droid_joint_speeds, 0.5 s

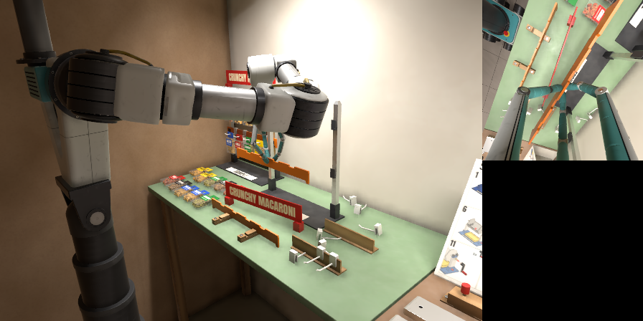R joints 76 28 -70 87 -108 100 -122, 560 -50 203, 6 0 -100, 100 -5 6, 7, tips 0 -7 199, 10 6 200, -10 6 200. Torso joints 423. Base. Camera -171 -850 572, 58 75 -32, 78 -63 -6

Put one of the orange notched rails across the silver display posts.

[0.11, -0.20, -0.02, -0.62, -0.05, -0.12, -0.40, 1.00, 0.000, 0.000, 0.000, 0.000, 0.000, 0.000, 0.000, 0.000, 0.000, 0.000, 0.000, 0.000, 0.000]
